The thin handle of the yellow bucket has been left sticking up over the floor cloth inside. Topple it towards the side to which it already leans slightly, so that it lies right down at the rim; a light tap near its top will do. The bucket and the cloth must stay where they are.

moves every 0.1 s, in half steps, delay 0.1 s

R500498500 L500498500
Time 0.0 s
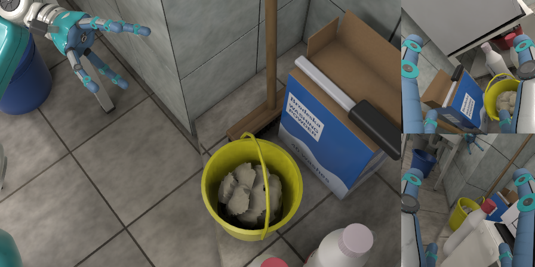C565 R501683204474507596595522524126t500427623i572500623m500572623r428500623e445692135 L457662361585506448449484415126t500573623i573500623m500427623r427500623e378685330

L510508492502500504500
L527522477506498508500
L547538462513498514500
L562550451515498519500
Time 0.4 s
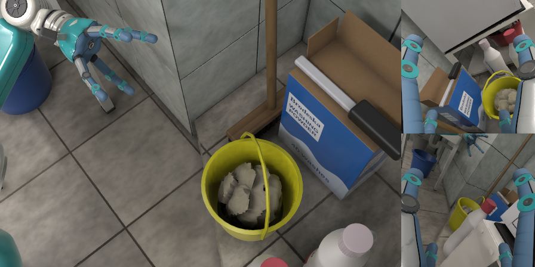C565 R501683204474507596595522524126t500427623i572500623m500572623r428500623e445692135 L463668356585514449451485414126t500573623i573500623m500427623r427500623e379686328

L570554447517496521500
R498496500 L572556447519496521500
L572558447517496523500e528520493
L572558447517496523500e536522497
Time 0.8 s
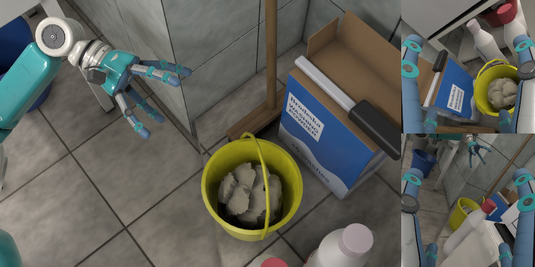C565 R501683204474507596595522524126t500427623i572500623m500572623r428500623e445692135 L479681344582534455456488411126t500573623i573500623m500427623r427500623e383690326

L572556449517496521500e540522500
L574556451519496521500e548522504
L574558453519496523500e558522506
L576558455517496523500e568522505
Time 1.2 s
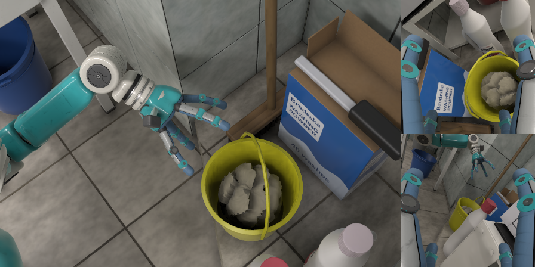C565 R501683204474507596595522524126t500427623i572500623m500572623r428500623e445692134 L498697332575556464460494409126t500573623i573500623m500427623r427500623e394695327

L578558459517496521500e578524503
L581556463519496521500e586522501
L573548473517496519500
L559536486513498516500
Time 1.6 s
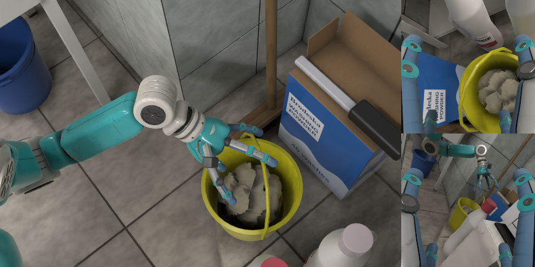C565 R501683204474507596595522524126t500427623i572500623m500572623r428500623e445692134 L513708325567569472463499407126t500573623i573500623m500427623r427500623e412699327

L538522494508498510500
hold
hold
hold
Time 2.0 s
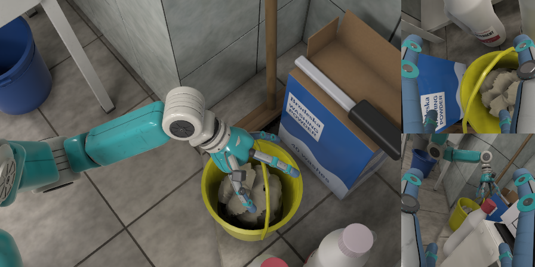C565 R501683204474507596595522524126t500427623i572500623m500572623r428500623e445692134 L518711325564573475464500407126t500573623i573500623m500427623r427500623e417700328

hold
L500496500
L500494500
L498494500
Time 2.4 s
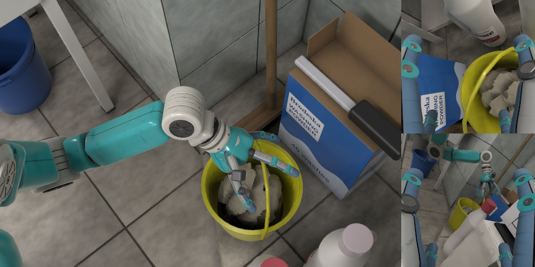C565 R501683204474507596595522524126t500427623i572500623m500572623r428500623e445692134 L518711325564573475464500407126t500573623i573500623m500427623r427500623e417700328

L498496500
hold
hold
L526502503
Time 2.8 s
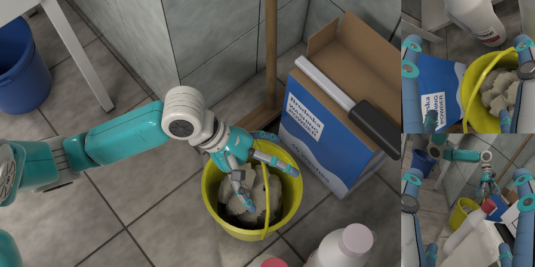C565 R501683204474507596595522524126t500427623i572500623m500572623r428500623e445692134 L518711325564573475464500407126t500573623i573500623m500427623r427500623e417700328

L552508508
L564508509
L562504510
L558502508500500500500
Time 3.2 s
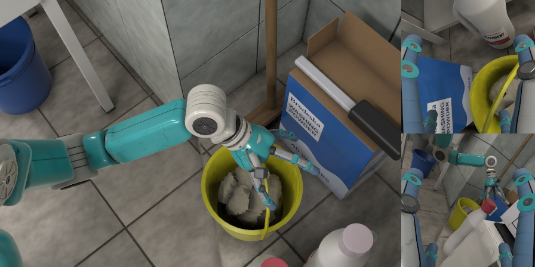C565 R501683204474507596595522524126t500427623i572500623m500572623r428500623e445692134 L530713327564573475463500407126t500573623i573500623m500427623r427500623e429699329

L548500508
L528498505
hold
hold
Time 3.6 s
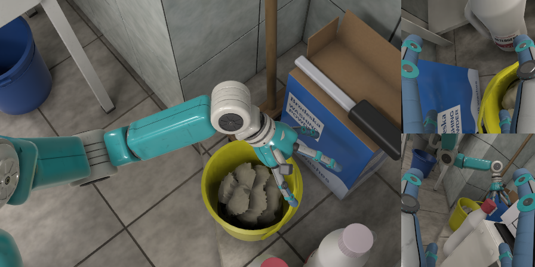C565 R501683204474507596595522524126t500427623i572500623m500572623r428500623e445692134 L537713328564573475463500407126t500573623i573500623m500427623r427500623e436698329

hold
L482474507
L465446513
L455426518
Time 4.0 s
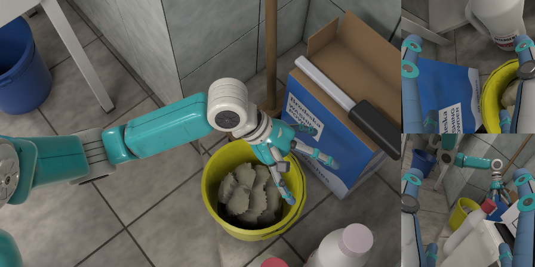C565 R501683204474507596595522524126t500427623i572500623m500572623r428500623e445692134 L532706329564573475464500407126t500573623i573500623m500427623r427500623e434697332

L451422520
L453428520
L463442514
L480466507
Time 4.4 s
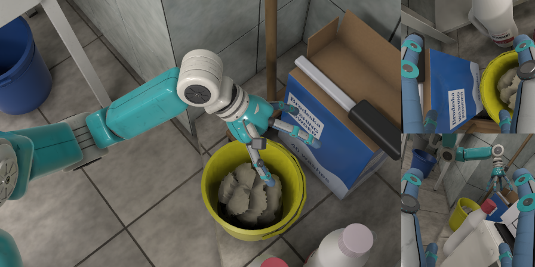C565 R501683204474507596595522524126t500427623i572500623m500572623r428500623e445692134 L523692333564573475464500407126t500573623i573500623m500427623r427500623e430694338

L494486502
hold
hold
hold
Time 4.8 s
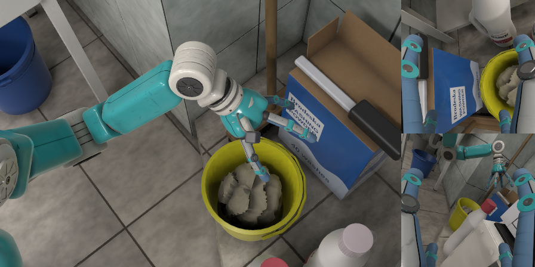C565 R501683204474507596595522524126t500427623i572500623m500572623r428500623e445692134 L523692333564573475463500407126t500573623i573500623m500427623r427500623e430694338

hold
hold
hold
hold
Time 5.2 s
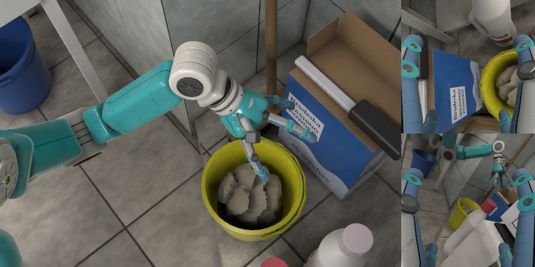C565 R501683204474507596595522524126t500427623i572500623m500572623r428500623e445692134 L523692333564573475463500407126t500573623i573500623m500427623r427500623e430694338

hold
hold
hold
hold
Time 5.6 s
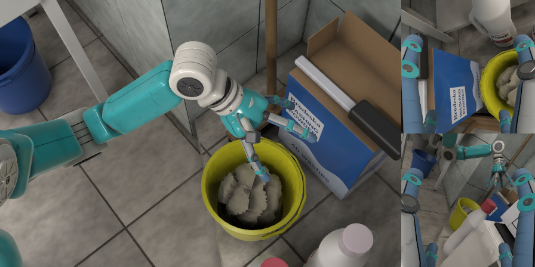C565 R501683204474507596595522524126t500427623i572500623m500572623r428500623e445692134 L523692333564573475463500407126t500573623i573500623m500427623r427500623e430694338

hold
hold
hold
hold
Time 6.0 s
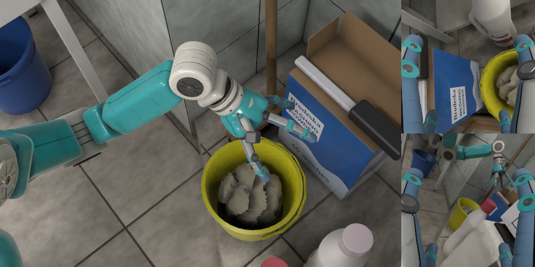C565 R501683204474507596595522524126t500427623i572500623m500572623r428500623e445692134 L523692333564573475463500407126t500573623i573500623m500427623r427500623e430694338

done
